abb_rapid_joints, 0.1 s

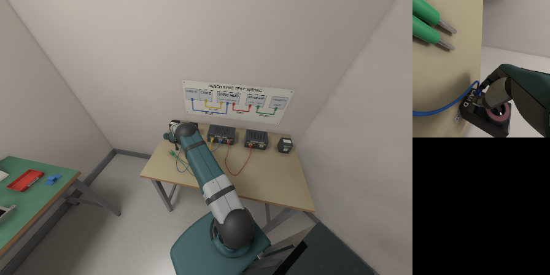R joints 3 67 71 -15 -70, 828 -72 42, 52 -60 -61, 70 71 -10, 3, tips 15 35 124, 16 62 125, 7 44 66. Torso joints 635. Base. Head -32 44. Camera 9 129 810, 60 -38 -70, -54 -84 0
MoveAbsJ [3.4,67.2,71.5,-15.5,-69.5], vmax, fine, tool0;
g_MoveTo 3.4;
Set_thumb [15.4,34.6,124.3];
Set_index [15.9,62.1,125.5];
Set_middle [6.9,43.9,66.2];
Set_torso [634.7];
Set_base [0.0,0.0,0.0];
Set_head [-32.3,44.4];

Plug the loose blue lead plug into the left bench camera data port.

MoveAbsJ [3.7,67.5,70.6,-14.9,-69.7], vmax, fine, tool0;
g_MoveTo 0.0;
Set_thumb [16.0,38.7,123.3];
Set_index [16.4,57.9,124.1];
Set_middle [6.8,43.9,66.0];
Set_base [0.1,0.0,0.0];
